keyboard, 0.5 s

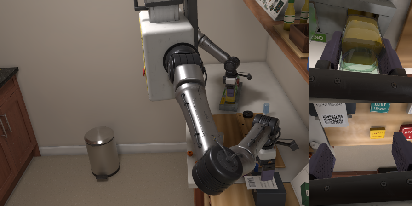R 314 795 895, 0 100 0, 8 0 -100, 94. L 372 911 1690, 0 100 0, -32 0 -95, 56. Base. Camera 1861, -4 49 87, 100 8 0

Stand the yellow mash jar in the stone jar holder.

L> f6 x8
